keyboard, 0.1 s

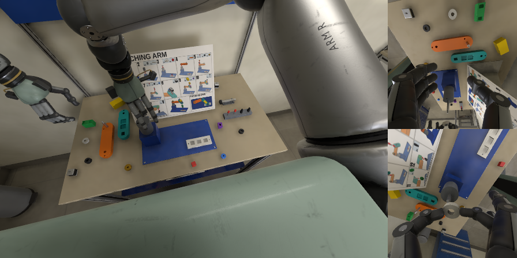R -205 403 320, -5 100 0, 66 3 -75, 26, tips 0 -24 129, 23 78 145, 0 20 130, -23 77 145. L -472 414 324, 27 96 1, -1 -1 100, 59, tips 0 39 145, 23 -38 146, 0 -38 146, -23 -37 147. Base. Camera 1486, 0 86 51, 100 0 0

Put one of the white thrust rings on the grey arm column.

R> a4 f4 w1 x15 L> x1
